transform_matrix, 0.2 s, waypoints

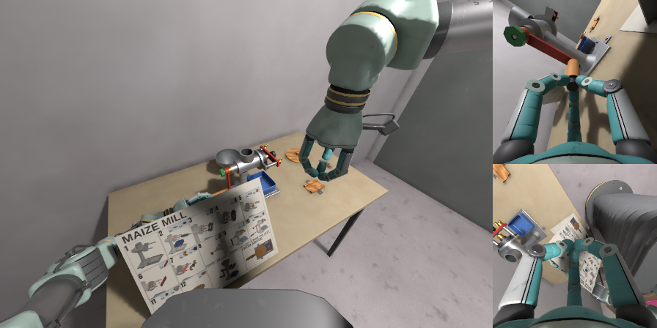R 402 -150 1199, 0 0 -100, -83 56 0, 2, tips 0 -11 145, 8 2 144, -7 3 145. L 608 164 845, 50 -86 0, -75 -43 -50, 13, tips 0 10 145, 13 -9 145, -13 -10 145. Base. Camera 110 4 1469, 76 1 -65, 1 -100 0
right matrix: -0.559 -0.829 0.002 0.402 -0.829 0.559 0.003 -0.150 -0.003 0.000 -1.000 1.199; gripper: 0.002; thumb: 0.000 -0.011 0.145; index: 0.008 0.002 0.144; middle: -0.007 0.003 0.145
left matrix: -0.431 -0.750 0.502 0.608 -0.252 -0.434 -0.865 0.164 0.866 -0.500 -0.002 0.845; gripper: 0.013; thumb: 0.000 0.010 0.145; index: 0.013 -0.009 0.145; middle: -0.013 -0.010 0.145
base: 0.000 0.000 0.000

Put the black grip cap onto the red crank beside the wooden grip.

right matrix: -0.559 -0.829 0.002 0.402 -0.829 0.559 0.003 -0.151 -0.004 0.000 -1.000 1.199; gripper: 0.000; thumb: 0.000 -0.003 0.141; index: -0.001 -0.002 0.138; middle: 0.002 -0.002 0.139
left matrix: -0.433 -0.751 0.499 0.612 -0.250 -0.432 -0.866 0.156 0.866 -0.500 -0.001 0.847; gripper: 0.009; thumb: 0.000 -0.006 0.135; index: -0.015 0.004 0.125; middle: 0.016 0.004 0.125
